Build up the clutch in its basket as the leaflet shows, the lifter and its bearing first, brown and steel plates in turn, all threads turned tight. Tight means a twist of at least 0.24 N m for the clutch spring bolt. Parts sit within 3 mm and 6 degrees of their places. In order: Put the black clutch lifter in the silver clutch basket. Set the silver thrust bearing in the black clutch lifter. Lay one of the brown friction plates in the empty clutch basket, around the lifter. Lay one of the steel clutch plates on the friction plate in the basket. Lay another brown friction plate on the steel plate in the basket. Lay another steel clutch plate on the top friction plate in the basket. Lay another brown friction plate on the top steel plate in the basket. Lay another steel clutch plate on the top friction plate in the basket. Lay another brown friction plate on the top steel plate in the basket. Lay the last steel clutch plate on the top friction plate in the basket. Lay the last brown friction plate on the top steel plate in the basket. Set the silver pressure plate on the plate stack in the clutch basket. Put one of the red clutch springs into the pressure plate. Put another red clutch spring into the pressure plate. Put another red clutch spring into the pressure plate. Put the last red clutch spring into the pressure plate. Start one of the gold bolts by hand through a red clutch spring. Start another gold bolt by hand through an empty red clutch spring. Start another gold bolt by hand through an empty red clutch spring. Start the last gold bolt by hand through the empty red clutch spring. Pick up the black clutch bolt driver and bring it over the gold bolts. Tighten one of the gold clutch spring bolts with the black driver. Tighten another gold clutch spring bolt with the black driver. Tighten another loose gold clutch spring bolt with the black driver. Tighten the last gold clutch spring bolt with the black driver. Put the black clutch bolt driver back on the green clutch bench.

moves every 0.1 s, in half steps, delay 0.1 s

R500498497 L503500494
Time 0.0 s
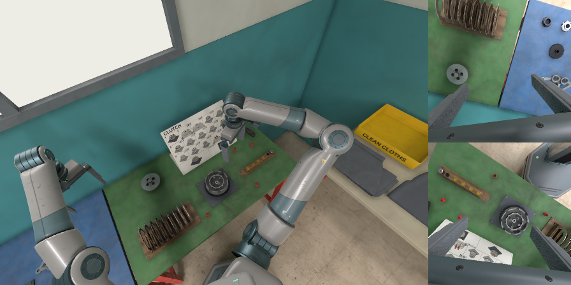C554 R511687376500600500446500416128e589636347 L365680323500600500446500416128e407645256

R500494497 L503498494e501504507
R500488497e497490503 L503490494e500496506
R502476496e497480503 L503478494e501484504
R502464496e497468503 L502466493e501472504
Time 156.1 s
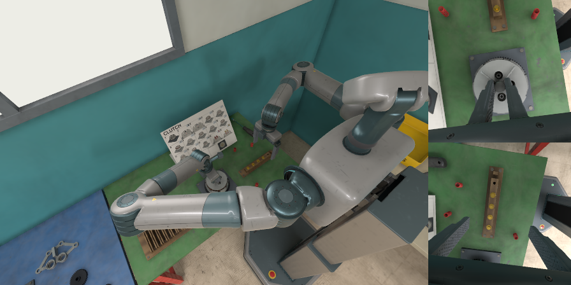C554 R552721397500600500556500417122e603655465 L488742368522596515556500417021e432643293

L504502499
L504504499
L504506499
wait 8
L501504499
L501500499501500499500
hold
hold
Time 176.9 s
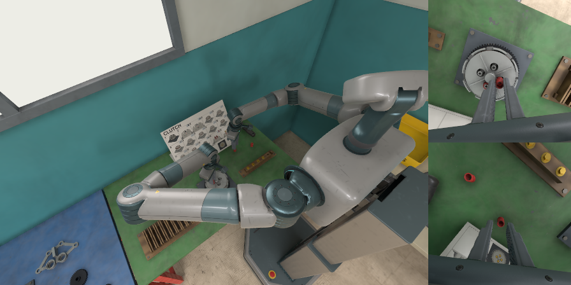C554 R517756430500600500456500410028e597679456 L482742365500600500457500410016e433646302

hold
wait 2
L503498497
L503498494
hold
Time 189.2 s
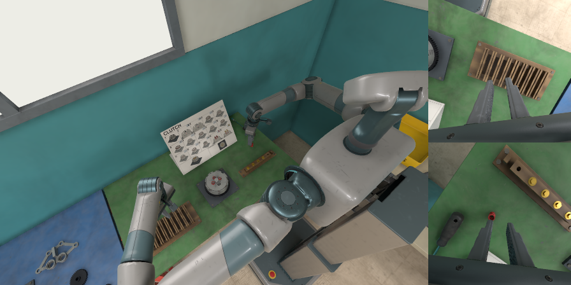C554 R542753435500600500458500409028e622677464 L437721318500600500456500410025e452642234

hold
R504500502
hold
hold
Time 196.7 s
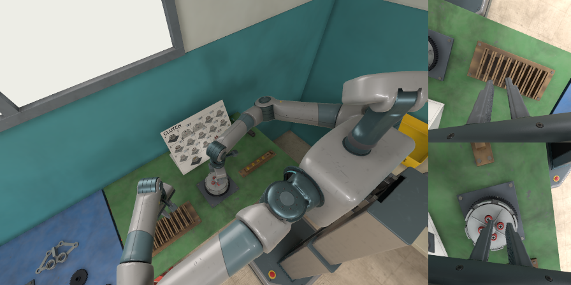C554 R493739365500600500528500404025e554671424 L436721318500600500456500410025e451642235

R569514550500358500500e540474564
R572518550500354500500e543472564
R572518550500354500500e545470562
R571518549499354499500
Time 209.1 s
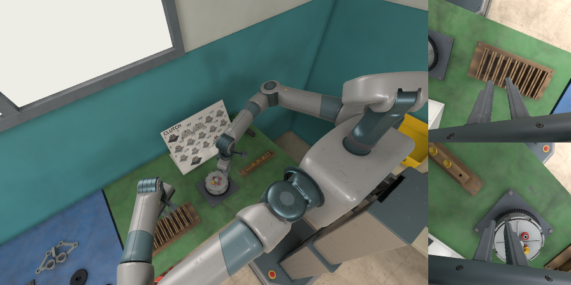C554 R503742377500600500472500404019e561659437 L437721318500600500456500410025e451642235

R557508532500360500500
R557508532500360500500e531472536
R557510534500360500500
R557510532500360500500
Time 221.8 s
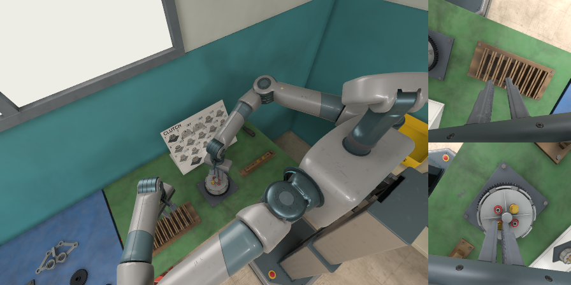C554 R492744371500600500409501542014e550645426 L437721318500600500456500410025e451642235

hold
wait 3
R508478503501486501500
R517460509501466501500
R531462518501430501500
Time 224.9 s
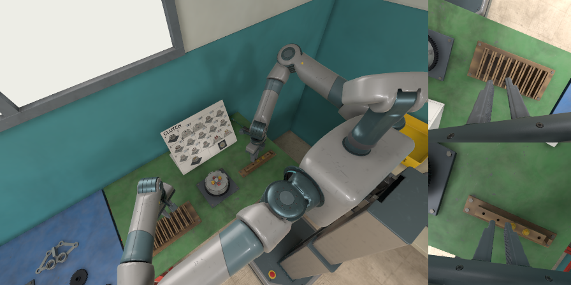C554 R543748401500600500555500583019e580626454 L437721318500600500456500410025e451642235

R542534521500400500500e532536525
R526530514500436500500e529542525
Re517530515
hold
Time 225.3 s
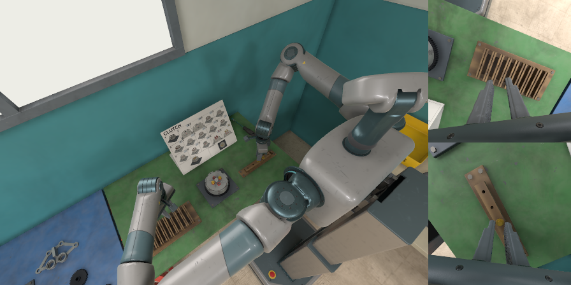C554 R550753405500600500498500600019e585628457 L437721318500600500456500410025e451642235

hold
hold
hold
R503514497e505530506
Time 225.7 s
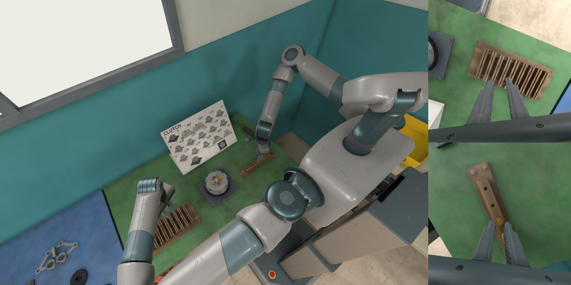C554 R550754405500600500492500600019e586630458 L436721318500600500456500410025e451642235

R502526496e515556513
R502536496e518570513 Le497500503
R501536499e515562513
R501524499e510540507
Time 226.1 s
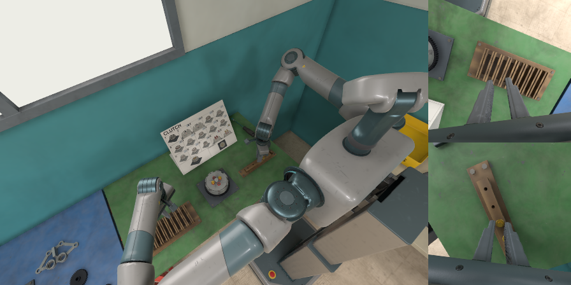C554 R550757405500600500493500600019e587636459 L437721318500600500456500410025e451643235

Re506522503
hold
R503500500500500500481
R503500500
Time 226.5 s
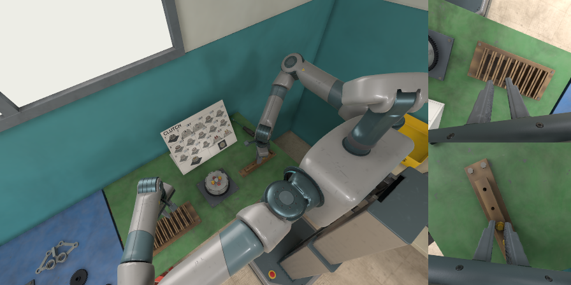C554 R550760405500600500493500600019e589641460 L436721318500600500456500410025e451642234

hold
hold
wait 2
R501470499e517500509
R493438496500498500500e520482509
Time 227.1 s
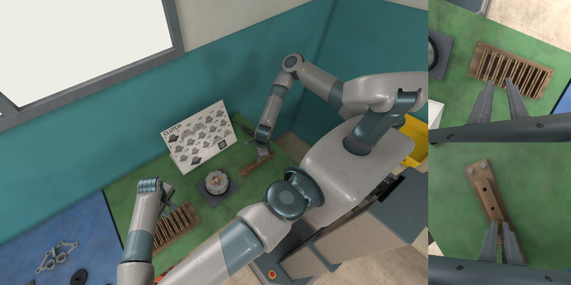C554 R550760405500600500493500600009e589641460 L437721318500600500456500410025e451642235

R467416482500494500500e493462496
R436414467501486501500
R405420449500482500500
R386424440500478500500
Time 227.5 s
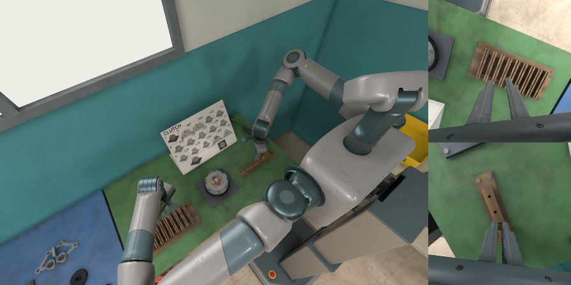C554 R544748402500600500489500599009e589637460 L437721318500600500456500410025e451642235

R375432434500478500500
R373440432499476501500
R372454431500476503500
R368466429499476501500
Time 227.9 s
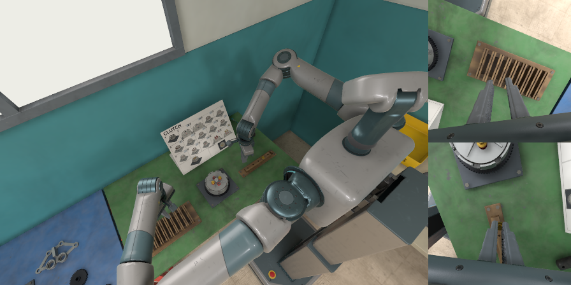C554 R524738392501600500476500597009e574630450 L436721318500600500456500410025e451642235

R365484429500476503500e405514408
R362498426500476503500
R362508426500476503500
R368516429500476503500
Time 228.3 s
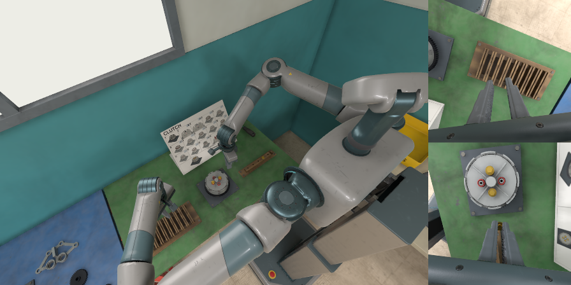C554 R502735381501600500464500593009e559631437 L436721318500600500456500410025e451643235

R396526444500482503500
R432534462500488503500e462570442
R468528483e482556473 Le497496503
hold
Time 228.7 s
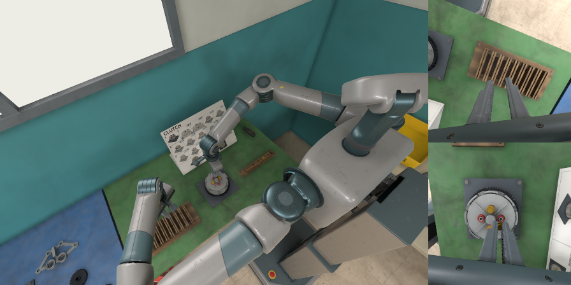C554 R485740373501600500455501589009e548640423 L436721318500600500456500410025e451642235

hold
hold
R501498499
hold
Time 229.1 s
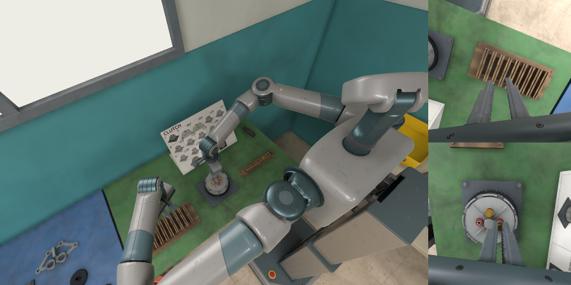C554 R484741373500600500454500589009e547644422 L437721318500600500456500410025e451642235

R501500499
R501502501
R500502500
R501504499
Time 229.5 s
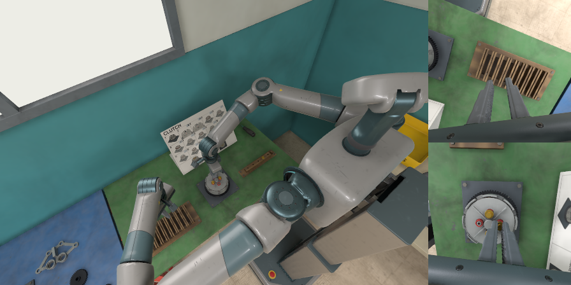C554 R484741373500600500454500589009e547644422 L437721318500600500456500410025e451642235

R501506499
R503508500
R503510500
R503508500
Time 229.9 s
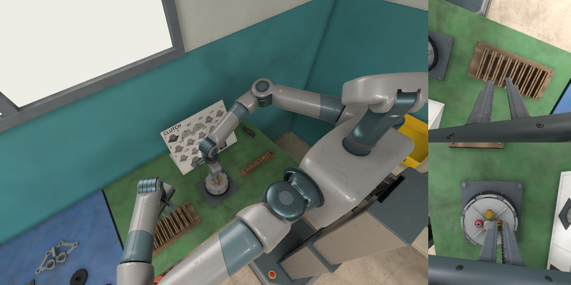C554 R484743373500600500454500589009e547645422 L437721318500600500456500410025e451642235

hold
hold
R503498500
hold
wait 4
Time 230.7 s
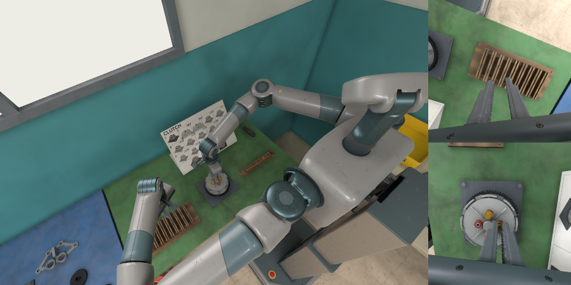C554 R484744373500600500454500589009e547646422 L437721318500600500456500410025e451642235

R501498499500546500500
R501498499500590500500
R501498499500628500500e497498494
R501498501500642500500
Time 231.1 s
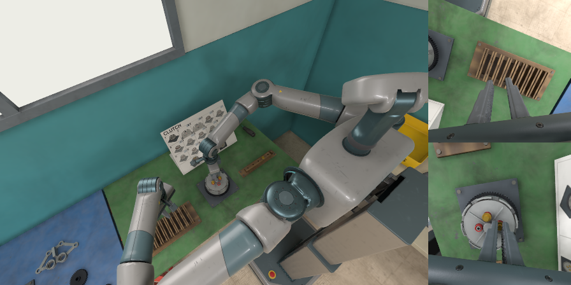C554 R484744373500600500480500598009e547646422 L437721318500600500456500410025e451642235

R501498501500648500500
R503498500500650500500e495498494
R503498500500650500500 Le499506501
R503498500500650500500
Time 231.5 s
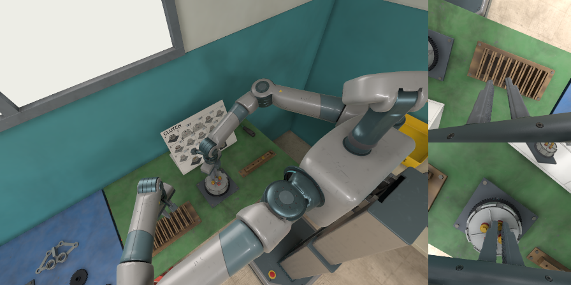C554 R484744373500600499556500583009e547646422 L437721318500600500456500410025e451642235

R503498500501648499500
R503498500501648499500e495498491
R503498500500650500500
R503498500500650500500e497512497
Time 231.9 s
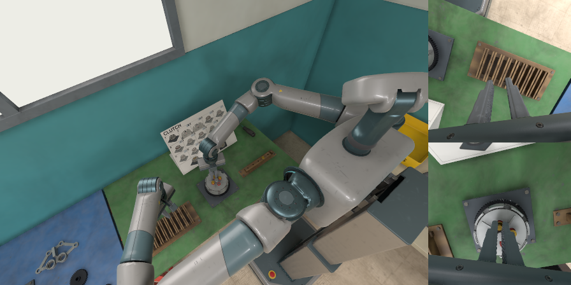C554 R484744373500600500599500516009e547645421 L437721318500600500456500410025e451642235

R503498500500650500500e503522503
R503498500500650500500
R504498499500650500500
R504498499500650500500
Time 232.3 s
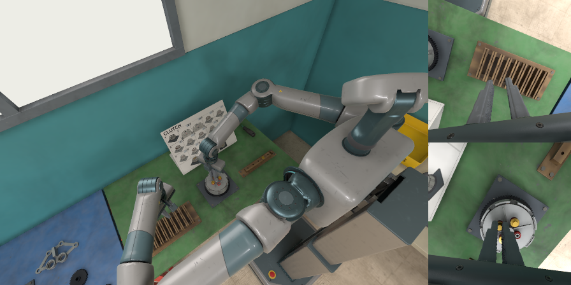C554 R484744373500600500579500438009e547646422 L437721318500600500456500410025e451642235

R504498499500648500500e499502496
R504498499500648500500 Le499500501
R504498499501648499500e493494490
R503498497501650499500
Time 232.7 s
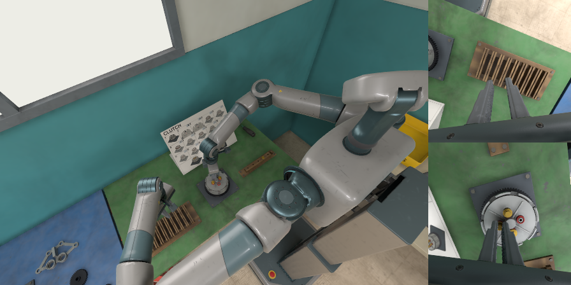C554 R484744373500600500509500400009e548647422 L436721318500600500456500410025e451641235

R503498497500650500500
R503498497500650500500e497496494
R501498499500648500500
R501498499500648500500
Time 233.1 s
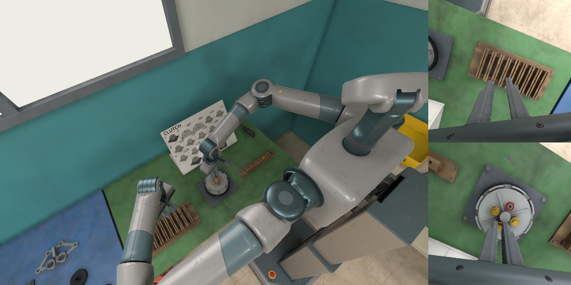C554 R484744373500600500433500425009e547646422 L436721318500600500456500410025e451642235

R501498499500648500500e499496496
R501498499500650500500
R501498499500650500500
R501498499500642500500e499494496
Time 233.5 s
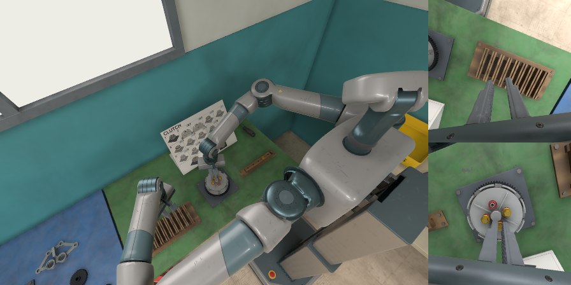C554 R484744373500600500400500497009e547645421 L437721318500600500456500410025e451642235

R501498499500604500500 Le499506501
R501498499500560500500
hold
hold
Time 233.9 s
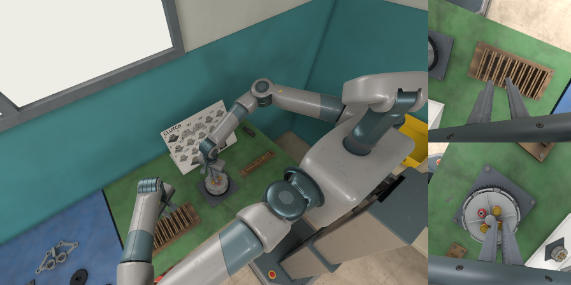C554 R484744373501600500413501550009e547645421 L437721318500600500456500410025e451642235

hold
hold
R501498499501500501510
hold
hold
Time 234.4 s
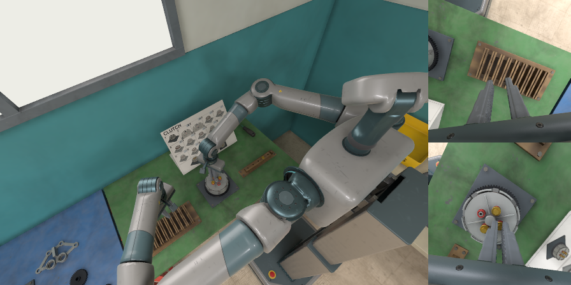C554 R484744373501600500414501552011e547645421 L437721318500600500456500410025e451642235

hold
hold
hold
hold
R508476503500488500500
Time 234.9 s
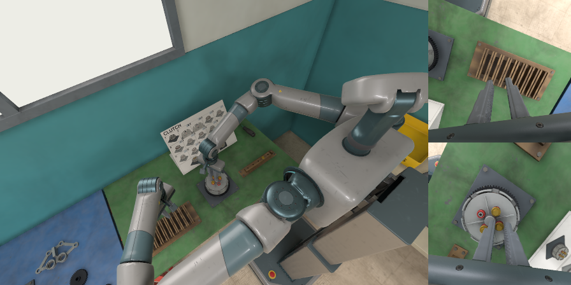C554 R484744372500600500414500551019e546645421 L437721318500600500456500410025e451642235

R517458506500470500500
R535460517499436501500
R552478526497402500500e528482545
R564496533499378499500e534490551
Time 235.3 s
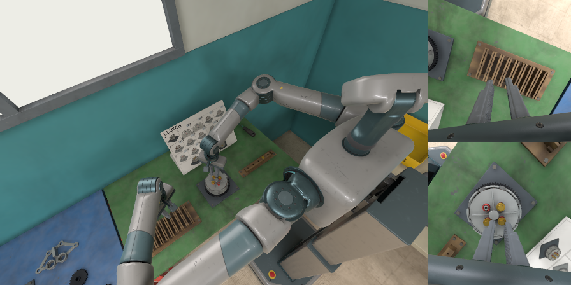C554 R486739374500600500406500533019e548642423 L436721318500600500456500410025e451642235

R568504535500366500500e535494549
R571508535500360500500e537500551
R571510535500358500500e539500551
R571510535500358500500e540500548
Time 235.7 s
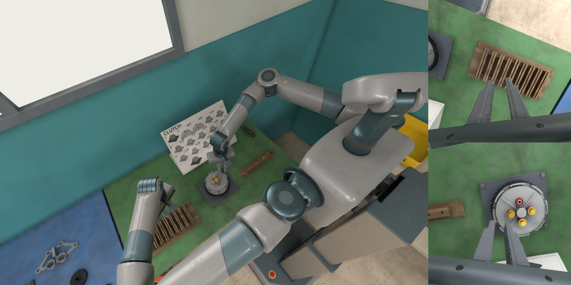C554 R497740379500600500407500462019e554640432 L437721318500600500456500410025e451642235

R571510535500360500500e538498544
R571510535500360500500e540494542
R570510536501360499500e538492541
R570510536501358499500e540490539 Le499504501
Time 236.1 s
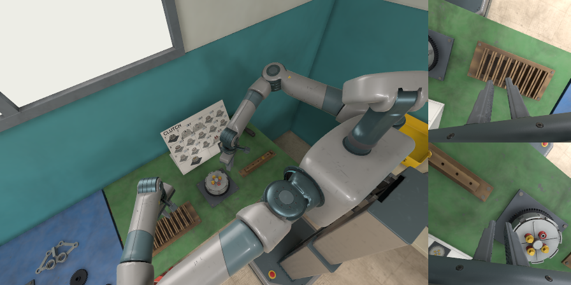C554 R508742385499600500460499408019e561639440 L437721318500600500456500410025e451642235

R570508536501358499500e540490537
R571510535500358500500e543488537 Le499508501
R571508538500358500500e543482537
R570508536500358500500 Le497494503
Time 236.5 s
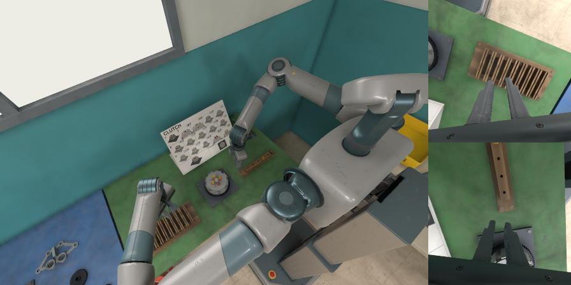C554 R518744390500600500536500407019e568637446 L436721318500600500456500410025e451643235

R572510536500360500500
R571510535500360500500
R570508536501360499500e540478528
R570508536501358499500e535470522
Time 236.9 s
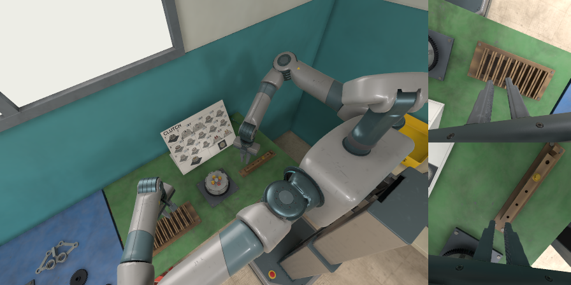C554 R529745396500600500591500458019e576634452 L437721318500600500456500410025e451642235

R571510535501358499500e533468521
R571510535500358500500e535466519
R571510535500358500500
R570510536500358500500
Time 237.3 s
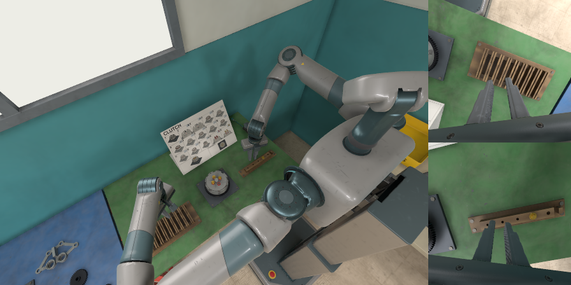C554 R540747401500600500594500534019e581630455 L437721318500600500456500410025e451642235

R570508536500358500500
R570510536500360500500
R568512535500364500500
R560522529500382500500e529500514
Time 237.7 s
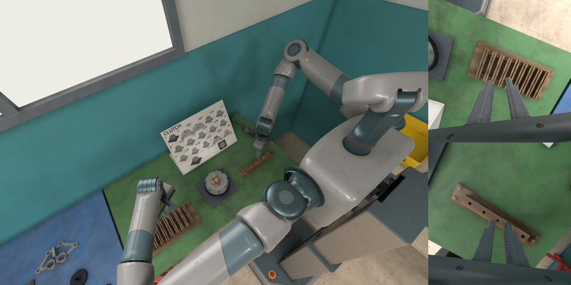C554 R551749407500600500543500590019e587624458 L437721318500600500456500410025e451642235

R549530523500406500500e533528521
R532528514500442500500e530542521
R518518508500470500500e518528513
Re506516503
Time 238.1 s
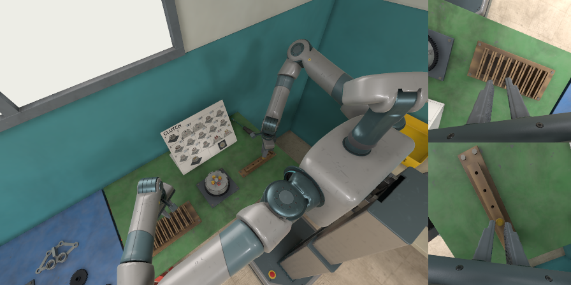C554 R558753411500600500495500600019e593626461 L437721318500600500456500410025e451642235

hold
hold
hold
R501512499e504526504
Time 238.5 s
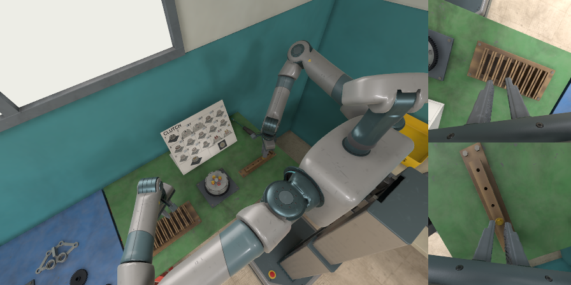C554 R558754411500600500492500600019e594628461 L436721318500600500456500410025e451643234

R500526497500500500500e512556510
R500536497e518572513
R500536497e518564513
R501526499e508542506
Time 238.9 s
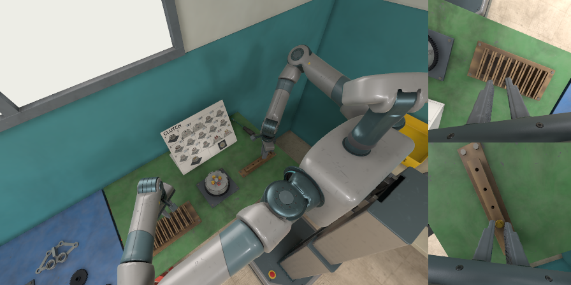C554 R558757410500600500492500600019e595634463 L437721318500600500456500410025e451642235

Re506524503 Le497498503
R501504499
R503500497500500500481
hold
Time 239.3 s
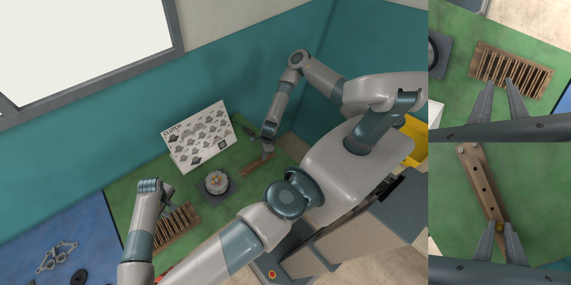C554 R558760410500600500492500600019e597639464 L437721318500600500456500410025e451642235

hold
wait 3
R501470499e518496508
R495440494500498500500e534502512
R474422478500494500500e518498508
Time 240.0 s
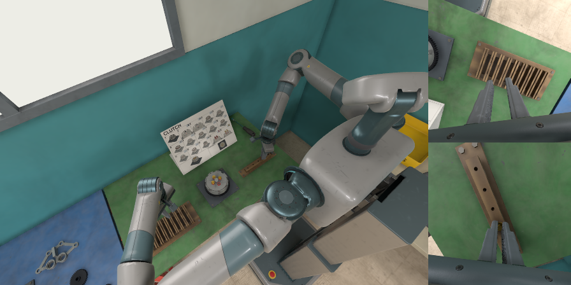C554 R558759410500600500492500600009e597639464 L437721318500600500456500410025e451642235

R448420459500486500500 Le497502503
R420426438500480500500
R399430425500476500500
R389438417500474500500
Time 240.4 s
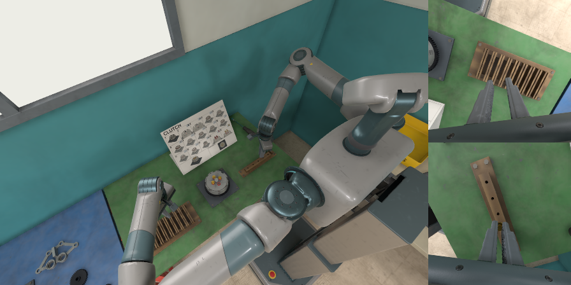C554 R551747406500600500487500599009e596637463 L437721318500600500456500410025e452643234

R387444414500472500500
R387450414499472501500
R385460413500472503500
R384472411499472501500
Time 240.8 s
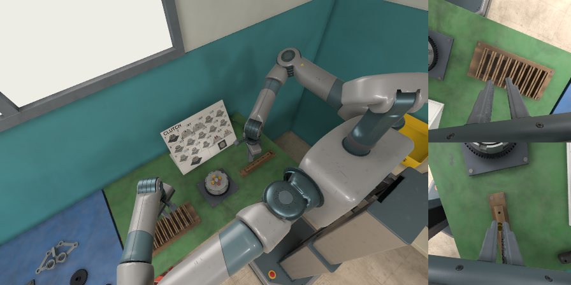C554 R532738393501600500472500596009e577631453 L436721318500600500456500410025e451642235

R381482409499472501500
R378496408499472501500e401520401
R378504408500472503500 Le497498503
R378512408500472503500
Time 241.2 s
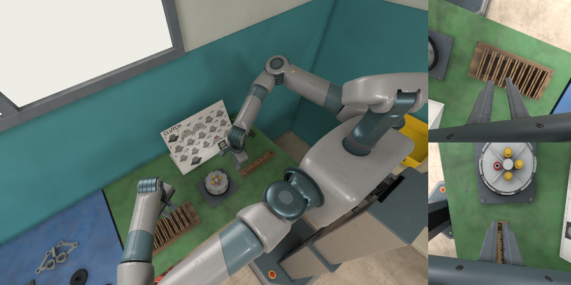C554 R513735379501600500458501591009e561632439 L437721318500600500456500410025e451642235

R385514413500474503500
R412526432500480503500e443564419 Le498498504
R442532456500486503500e468570448
R472528479e487560477 Le499502501
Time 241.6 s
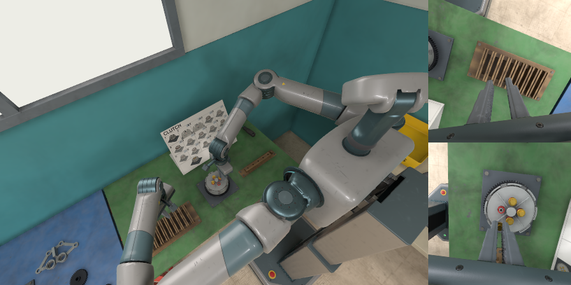C554 R494737366501600500445501583009e548638423 L436721318500600500456500410025e451642235

hold
hold
hold
hold
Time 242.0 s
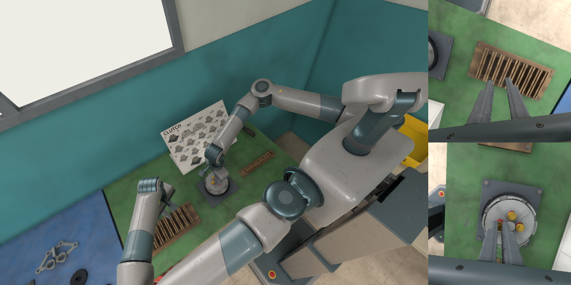C554 R490741363500600500442500582009e546645421 L437721318500600500456500410025e451642235

hold
hold
R504502502
hold
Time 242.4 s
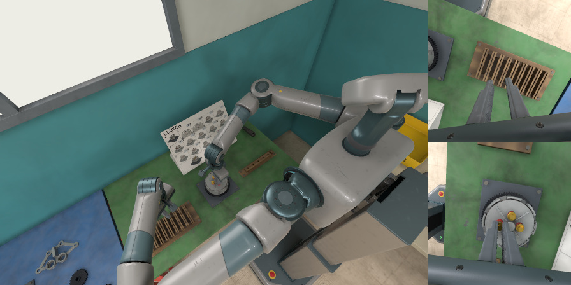C554 R490741363500600500442500582009e546645421 L436721318500600500456500410025e451642235

R504504502
R504506499
R504510499
R503510500
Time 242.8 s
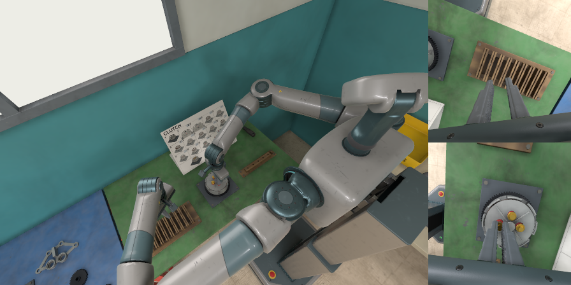C554 R490742363500600500442500582009e547645421 L437721318500600500456500410025e451642235

R504510502
hold
hold
R503498500
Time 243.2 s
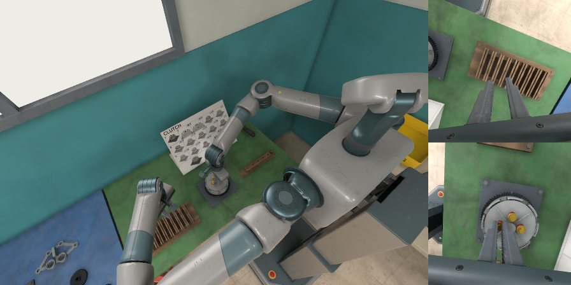C554 R490744363500600499442500582009e547647421 L436721318500600500456500410025e451642235

hold
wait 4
R504498502500546500500
R504498502501592499500
R504498502501630499500e497502494
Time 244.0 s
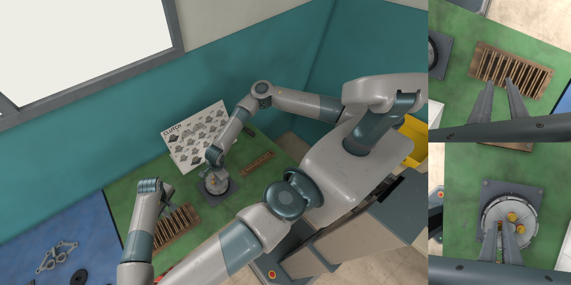C554 R490744363500600499445500584009e547647421 L437721318500600500456500410025e451642235

R504498502501644499500
R504498502500648500500
R506498500501648501500e499504499
R506498500501648499500
